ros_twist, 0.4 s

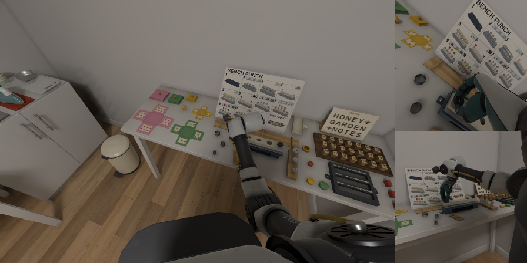R 540 -325 882, 0 1 -100, 90 -44 0, 18, tips 12 30 124, 24 63 125, 6 64 125, -10 41 57, -22 41 52. Base. Camera 71 -16 1517, 63 -11 -77, -17 -99 0

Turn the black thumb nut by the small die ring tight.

twist: {linear: {x: 0.001, y: 0.001, z: 0.000}, angular: {x: 0.00, y: 0.00, z: -0.52}}
gripper: {position: 0.003}
thumb: {thumb_x: 0.003, thumb_y: 0.001, thumb_z: 0.000}
index: {index_x: 0.000, index_y: 0.000, index_z: 0.000}
middle: {middle_x: 0.000, middle_y: 0.000, middle_z: 0.000}
ring: {ring_x: 0.000, ring_y: 0.003, ring_z: -0.003}
little: {little_x: -0.001, little_y: 0.002, little_z: -0.004}
cmd_vel: {linear: {x: 0.000, y: 0.000}, angular: {z: 0.000}}
